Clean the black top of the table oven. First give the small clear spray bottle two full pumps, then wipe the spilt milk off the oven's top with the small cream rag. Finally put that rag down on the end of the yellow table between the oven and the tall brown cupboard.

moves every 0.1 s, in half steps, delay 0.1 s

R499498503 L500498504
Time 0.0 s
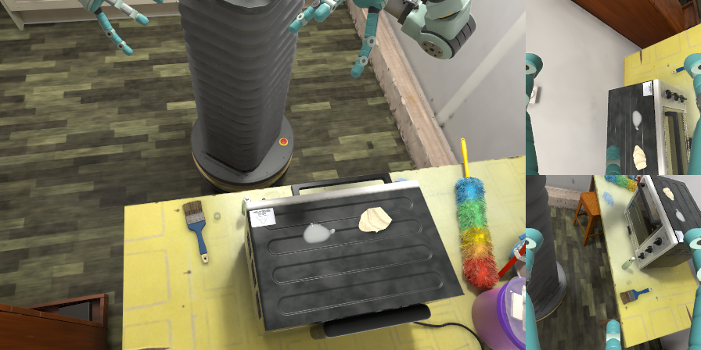C562 R441636416581555479469510406142t500418647i571541647m429541647e367642481 L534600367440549436449538577142t500582647i571459647m429459647e612625409

R499500503 L500500504
R499508503e501510497 L500508504e500510500
R499520503e502522499 L499518503e500520500
R500534504e500536500 L499534503e500534500
R499546503e500548500 L499546503e500548500
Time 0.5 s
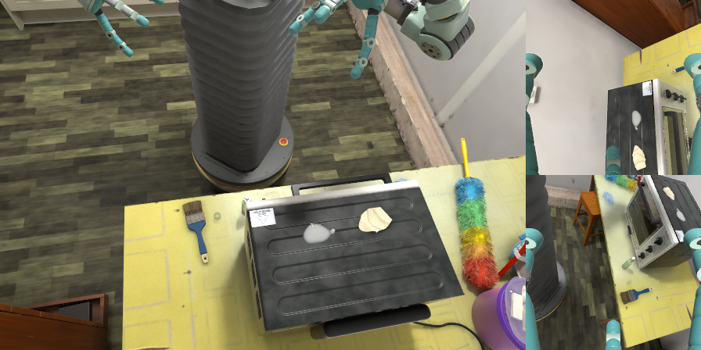C562 R441638415581555479469510406142t500418647i571541647m429541647e368644481 L534601367440549436449538577142t500582647i571459647m429459647e612627409

R499558503e501558502 L500558504e497562499
R497560504e501560502 L500560504e497564499
R497554504e500556500 L500554504e499558498
R500552504e500556500 L500554504e499556498
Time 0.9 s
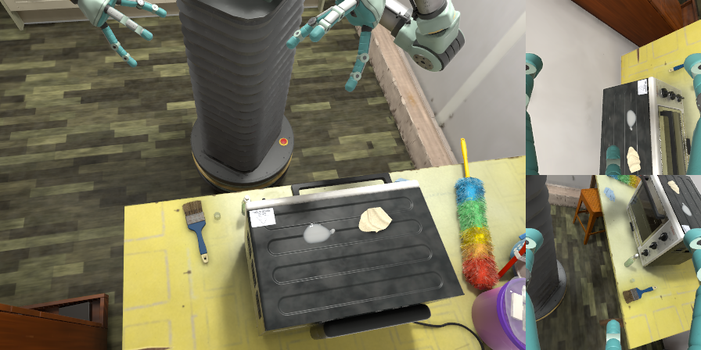C562 R441647415581555479469510406142t500418647i571541647m429541647e368652482 L534610367440549436449538577142t500582647i571459647m429459647e612636408

R500552504e501556497 L500552504e500554500
R500552504e501554497 L500550504e500552500
R499552503e501554497 L499550503e500552500
R499550503e501552497 L499548503e500550500
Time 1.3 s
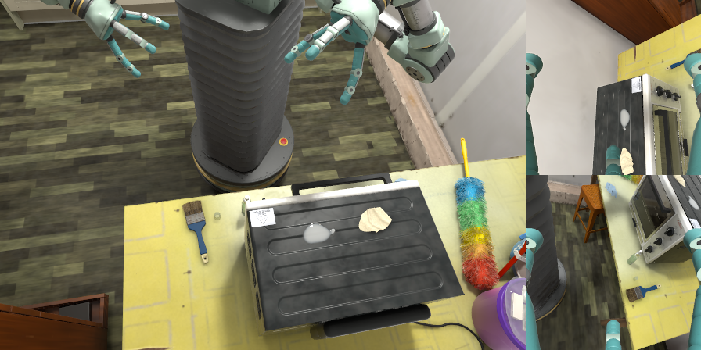C562 R441656416581555479469510406142t500418647i571541647m429541647e368661482 L534619367440549436449538577142t500582647i571459647m429459647e612646408

R499548503e501552497 L499548503e500550500
R499550503e500552500 L500550504e500552500
R499548503e499552498 L500550504e500550500
R499552503e499554498 L500552504e500552500
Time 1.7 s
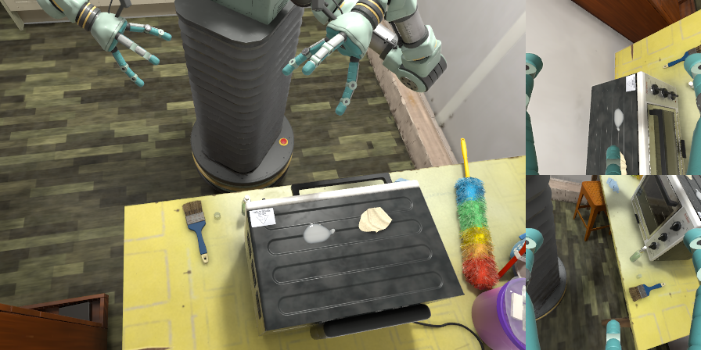C562 R441665416581555479469510406142t500418647i571541647m429541647e368670482 L534628367440549436449538577142t500582647i571459647m429459647e612654408

R499554503e499558498 L499554503e500556500
R499556503e501558497 L499554503e500554500
R499556503e502558499 L499554503e500556500
R499550503e502554499 L500550504e500552500
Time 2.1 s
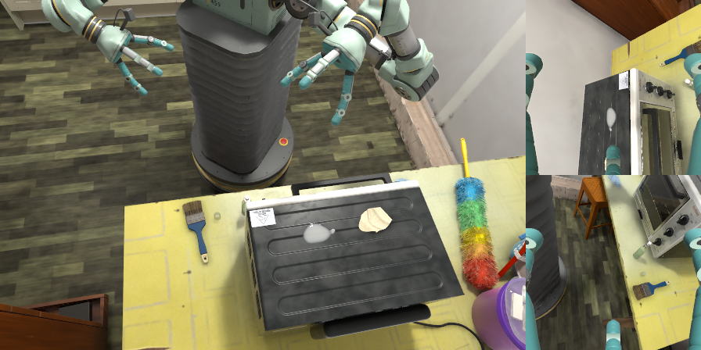C562 R441674416581555479469510406142t500418647i571541647m429541647e368679482 L534637367440549436449538577142t500582647i571459647m429459647e612664408

R500546504e502550499 L500548504e500550500
R500544504e500548500 L500546504e500548500
R500546504e499548498 L499544503e500546500
R499546503e499550498 L499544503e502546499
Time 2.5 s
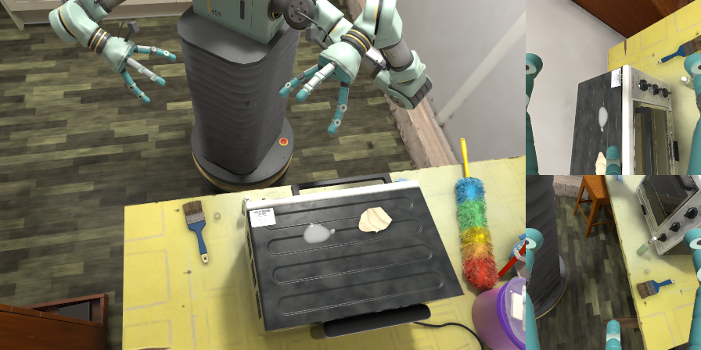C562 R441682416581555479469510406142t500418647i571541647m429541647e368688482 L534646367440549436449538577142t500582647i571459647m429459647e612672408

R499542503e500550496 L499542503e503540501
R499534503e500542496 L500534504e504532503
R499520503e500528496 L500520504
hold
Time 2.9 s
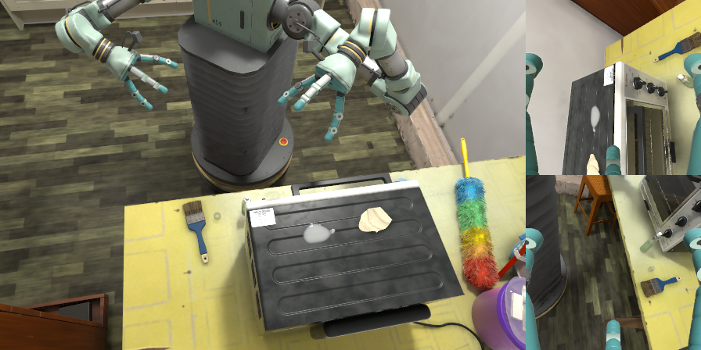C562 R441690416581555479469510406142t500418647i571541647m429541647e368696481 L534653367440549436449538577142t500582647i571459647m429459647e612679409

hold
hold
hold
hold
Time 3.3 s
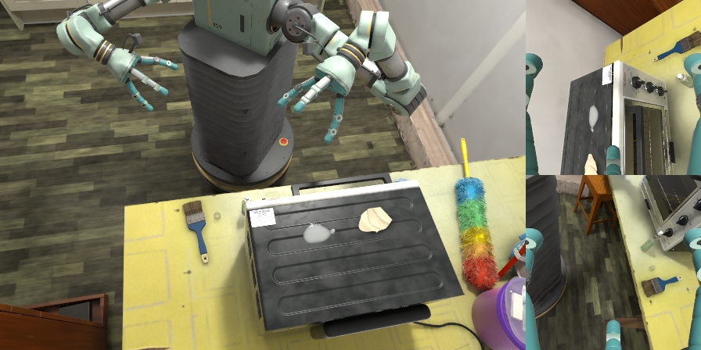C562 R441691416581555479469510406142t500418647i571541647m429541647e367697481 L534654367440549436449538577142t500582647i571459647m429459647e612680409

R503504498500502500500t500507500i494496500m506496500
R509506491t500512500i490494500m510494500
R515510482501504502500t500511500i490495500m510495500
R520512475502508503500t500509499i491495499m509495499
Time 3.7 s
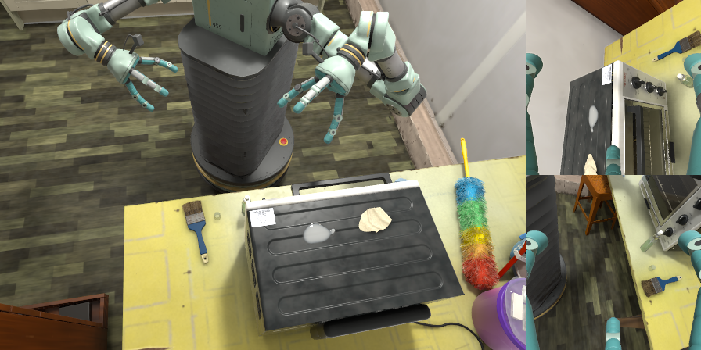C562 R441692415581555478468510406133t500425647i565537647m435537647e368697481 L534654367440549436449538577142t500582647i571459647m429459647e612680409

R528516468500510504500t500506500i491495500m509495500
R535520460500512504500t500505500i491494500m509494500
R540524452500514504500t500505500i490494500m510494500
R544528448503516505500t500507500i490494500m510494500
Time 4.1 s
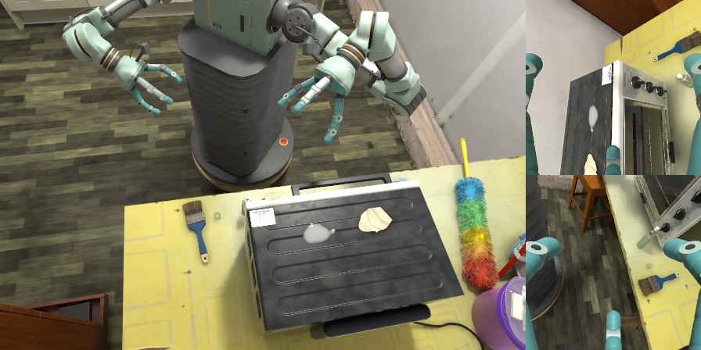C562 R445694410579557475463510407109t500435647i553531647m447531647e370698476 L534654367440549436449538577142t500582647i571459647m429459647e612680409

R547528444503516505500t500508500i490494500m510494500
R548528446500516504500t500508500i490494500m510494500
R548528443500516504500t500508500i490494500m510494500
R549530445500518504500t500508500i490495500m510495500
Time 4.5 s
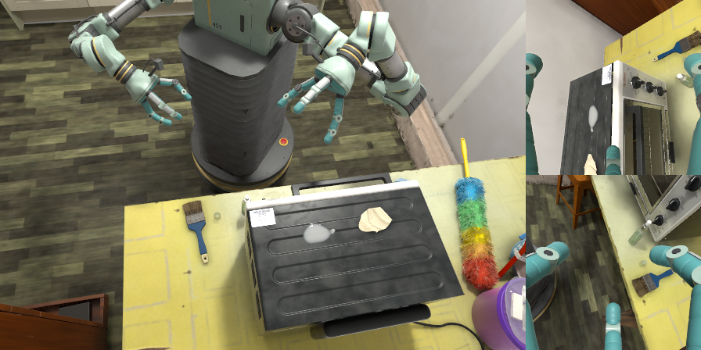C562 R452699400575559469455510411084t500445647i541523647m459523647e375700469 L534654367440549436449538577142t500582647i571459647m429459647e612680409

R549530445500518504500t500508500i495498500m505498500e546518456
R548530446499518503500t500511500i496498500m504498500
R548530446499518503500t500512500
R548530446499518503500t500506499i490494498m510494498
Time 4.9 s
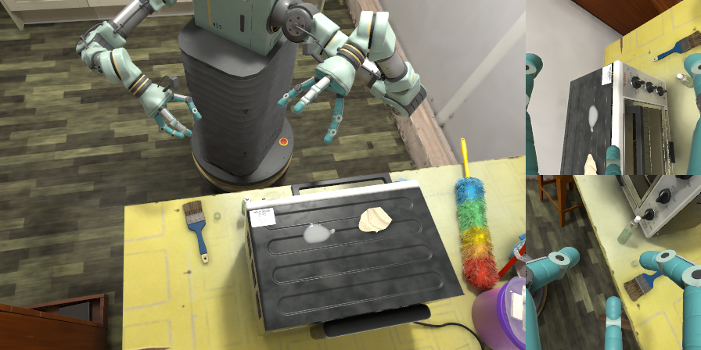C562 R460704390570561463447510416064t500455647i533519647m467519647e382702462 L534654367440549436449538577142t500582647i571459647m429459647e612680409

R549528445500518504500t500503500i499499500m501499500
R550530447500518504500t500502500
R550528447499518503500
R550530447499518503500i502501500m498501500
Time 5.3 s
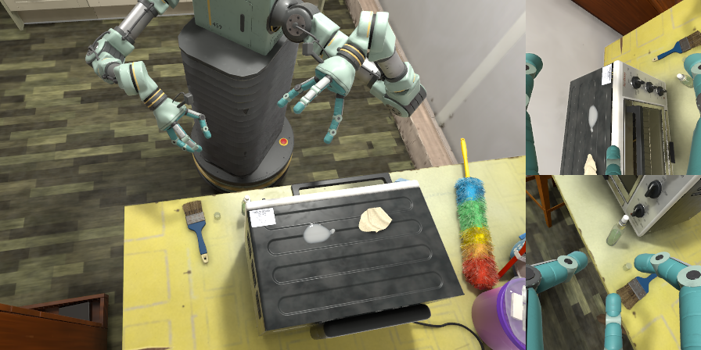C562 R468710380565563456438509422053t500463647i529517647m471517647e390704455 L534655367440549436449538577142t500582647i571459647m429459647e612680409

R550530447499518503500e562518463
R550530447499520503500
R551530448499520503500
R550530449499520503500
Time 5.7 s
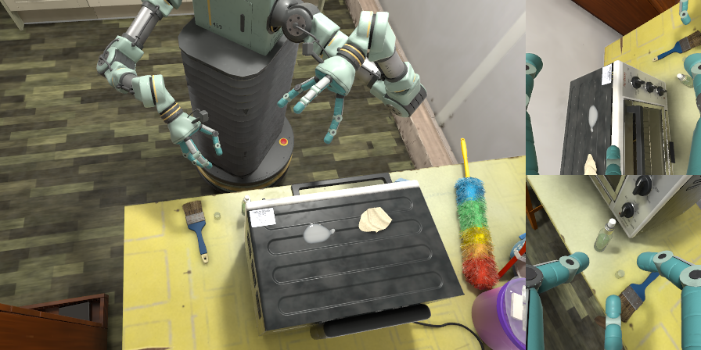C562 R476715371559564450431508428055t500464647i531518647m469518647e399706449 L534655367440549436449538577142t500582647i571459647m429459647e612680409

R547528453497518504500
R543526458497516504500 L497498504
R537522463497514502500
R531516469498512501500
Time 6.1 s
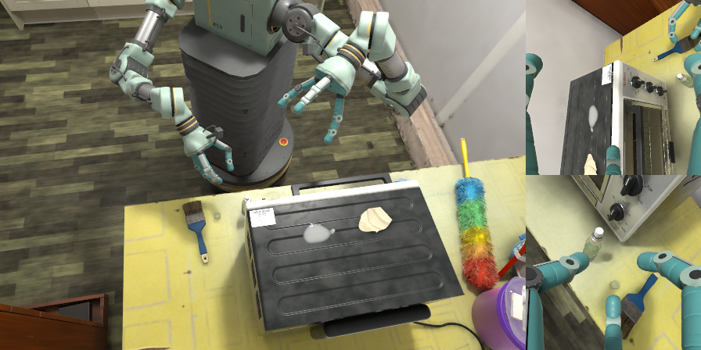C562 R484721362552564444423506436055t500464647i531518647m469518647e409708444 L534655367440549436449538577142t500582647i571459647m429459647e612680409

R522512478498510501500
R517508486
hold
R503500498500502500500
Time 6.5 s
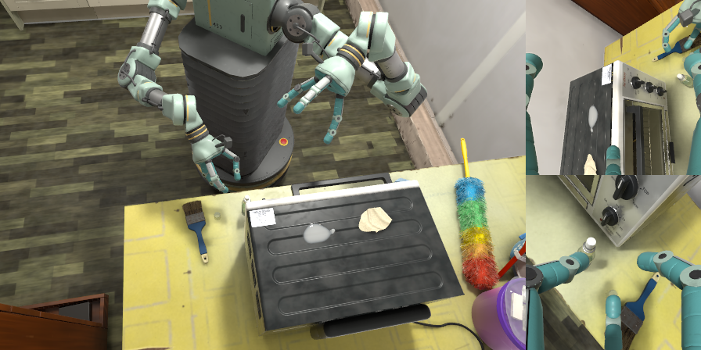C562 R488723357548564441420505441055t500464647i531518647m469518647e415708441 L534655367440549436449538577142t500582647i571459647m429459647e612680409

hold
hold
hold
hold
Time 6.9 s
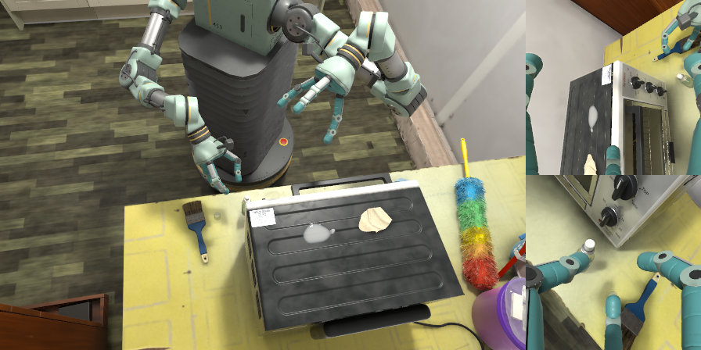C562 R489724357548564440419505441055t500464647i531518647m469518647e416708441 L534655367440549436449538577142t500582647i571459647m429459647e612680409

hold
R500494504
R498494505
hold
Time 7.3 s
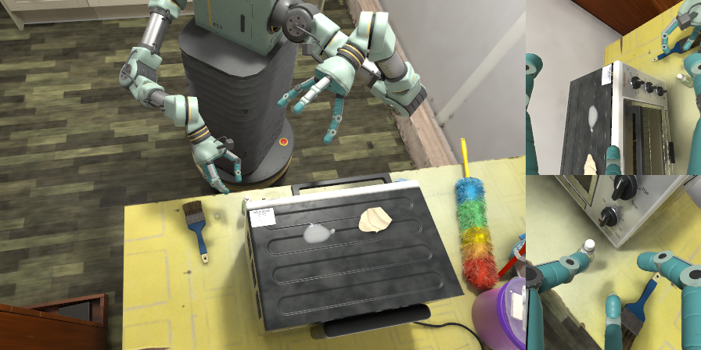C562 R489724357548564440419505441055t500464647i531518647m469518647e416708441 L534655367440549436449538577142t500582647i571459647m429459647e612680409

hold
R499496503
hold
hold
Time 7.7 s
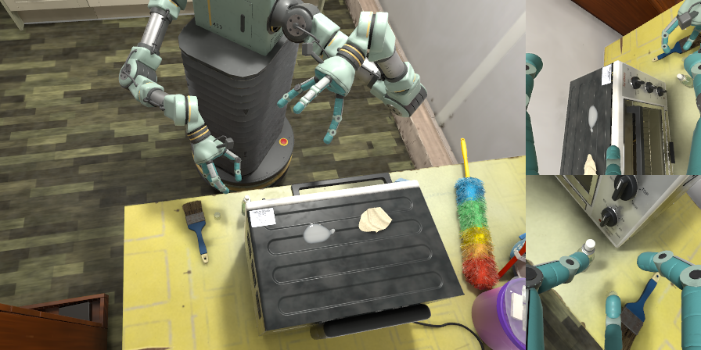C562 R489723357548564440419505441055t500464647i531518647m469518647e415708441 L534655367440549436449538577142t500582647i571459647m429459647e612680409

R509502491
R517508481
R527516467e538488481
R533522461e543486478
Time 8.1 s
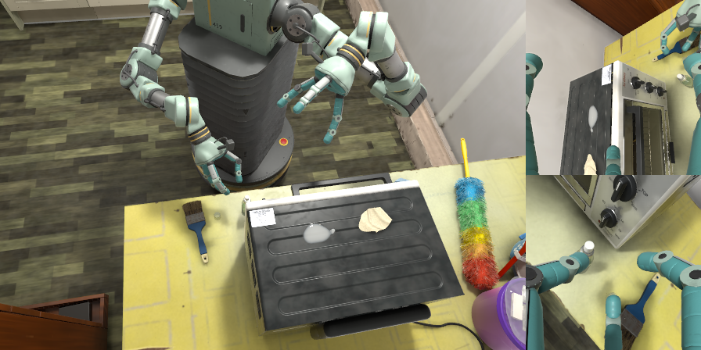C562 R490724356548564440419505441055t500464647i531518647m469518647e417708440 L534655368440549436449538577142t500582647i571459647m429459647e612680409

R531528462e539484480
R525532470e532488484
R513532482e521496493
R506528494
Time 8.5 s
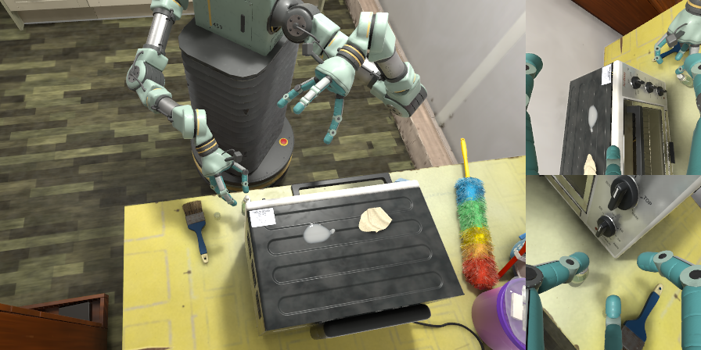C562 R495729349548565440419505441055t500464647i531518647m469518647e423706437 L534655367440549436449538577142t500582647i571459647m429459647e612680409

R500526500
R499526503
R497524504
R497532504
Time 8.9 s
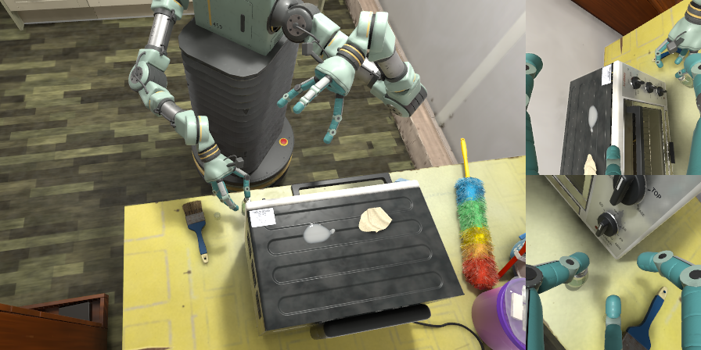C562 R496733348548564440419505441055t500464646i531518647m469518647e424707438 L534655368440549436449538577142t500582647i571459647m429459647e612680409

R495536503
R495540503t500499501
hold
R495538503t500498501
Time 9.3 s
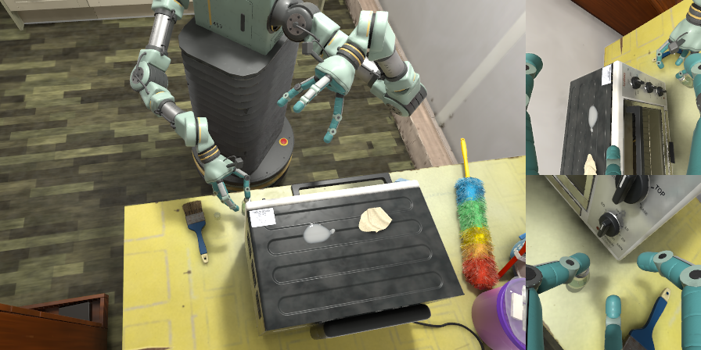C562 R496734348550562440420507441055t500465646i531518647m469518647e424708438 L534654368440549436449538577142t500582647i571459647m429459647e612680409

hold
Rt500498502
hold
L500498500
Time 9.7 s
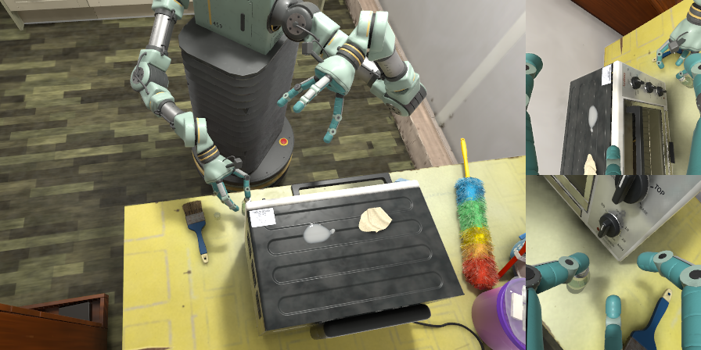C562 R496734348551562440420508441055t500464646i531518647m469518647e425709439 L534654368440549436449538577142t500582647i571459647m429459647e612680409

R495530503 Lt500492500i493504500m507504500
R494516501 Lt500488500i489506500m511506500
R496502500t500498502 Lt500489500i490506500m510506500
R498486501 Lt500492500i496502500m504502500
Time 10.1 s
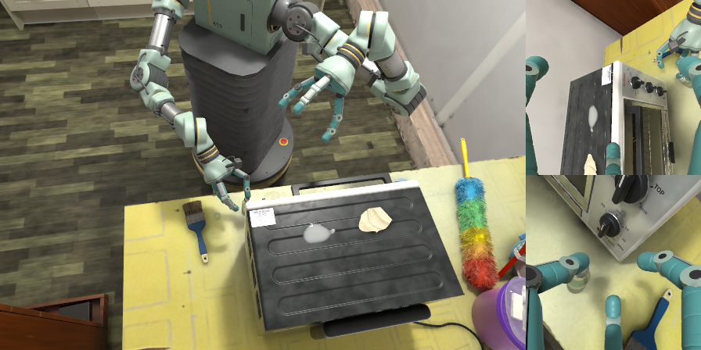C562 R496734348551562440420509441055t500464646i531518647m469518647e424709439 L534654368440549436449538577132t500574647i564463647m436463647e612680409

R499478503 Lt500495500i496502500m504502500
R499482503 Lt500503501i495503501m505503501
R499490503 Lt500494502i482510501m518510501
R500502504t500501499 Lt500498499i499501499m501501499
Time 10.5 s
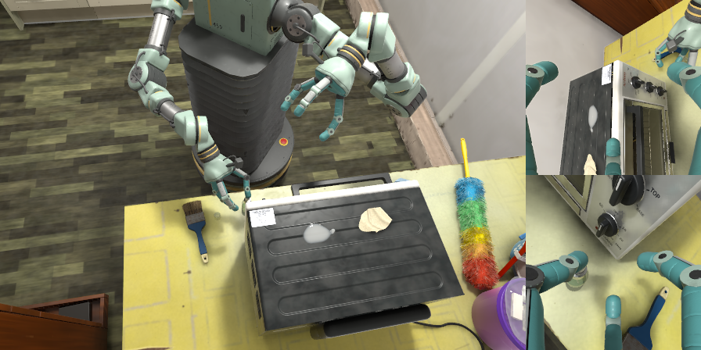C562 R496732348548564441419507441057t500462648i531518647m469518647e424706437 L534655367440549436449538577118t500568647i558467647m442467647e612680409

R498516505 Lt500491500i492505500m508505500
R497528504t500501499 Lt500502499i508496499m492496499
R497532504 Lt500503499
R496536505 Li507496499m493496499
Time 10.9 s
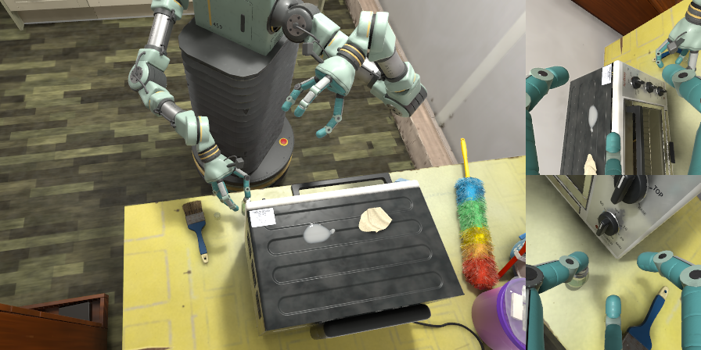C562 R496733348548564440419505441056t500463647i531518647m469518647e424706438 L534655368440549436449538577102t500562648i550471648m450471648e612680409

R496536505t500501500
hold
hold
hold
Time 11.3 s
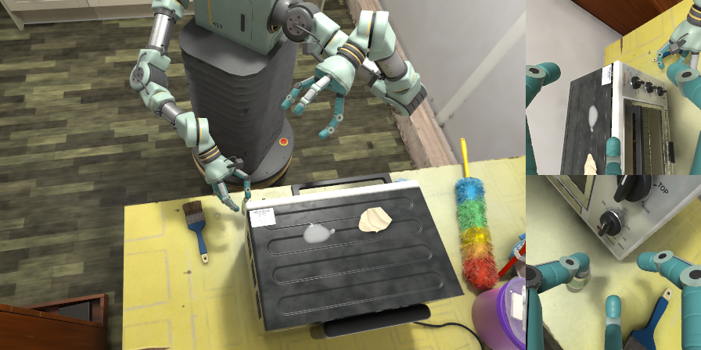C562 R497735348550563440420507441055t500465646i531518647m469518647e424708438 L534654368440549436449538577115t500566646i557467647m443467647e612680409

hold
hold
hold
L497496502
